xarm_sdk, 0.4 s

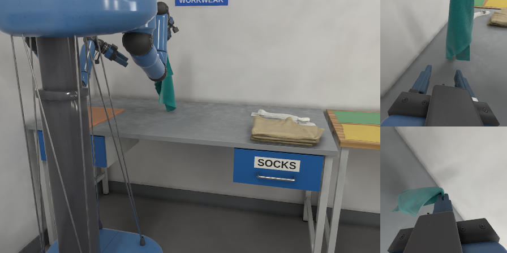R 711 -128 1231, 79 10 -60, 58 -41 70, 2. L 661 116 1087, 47 -67 -57, -88 -38 -28, 59. Base. Camera -1186 -758 1319, 92 25 -30, 26 -97 0
right.set_servo_cartesian([711.1, -128.2, 1231.3, 130.8, -22.5, 78.9])
right.set_gripper_position(23)
left.set_servo_cartesian([660.6, 116.2, 1087.0, -153.9, -50.5, -87.6])
left.set_gripper_position(530)
base.move(0.0, 0.0, 0.0)

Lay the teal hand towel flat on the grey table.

right.set_servo_cartesian([711.2, -128.2, 1231.5, 152.2, -47.2, 43.2])
right.set_gripper_position(10)
left.set_servo_cartesian([660.8, 116.3, 1087.1, -153.9, -50.5, -87.6])
base.move(0.0, -0.1, 0.0)
